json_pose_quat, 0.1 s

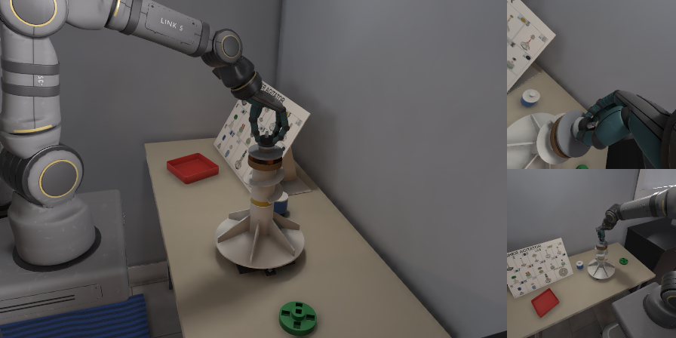R 488 77 308, -1 0 -100, 100 -8 -1, 21, tips 13 21 104, 18 54 105, 3 55 105. Base. Camera 193 -678 657, 30 83 -47, 95 -31 5
{"arm": {"position": [0.488, 0.077, 0.308], "rotation": [0.002, -0.735, -0.678, 0.004], "gripper": 0.021, "thumb": [0.013, 0.021, 0.104], "index": [0.018, 0.054, 0.105], "middle": [0.003, 0.055, 0.105]}, "base": [0.000, 0.000, 0.000]}

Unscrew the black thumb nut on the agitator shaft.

{"arm": {"position": [0.487, 0.075, 0.308], "rotation": [0.002, -0.578, -0.816, 0.000], "gripper": 0.006, "thumb": [0.013, 0.039, 0.099], "index": [0.017, 0.043, 0.102], "middle": [0.003, 0.048, 0.103]}}
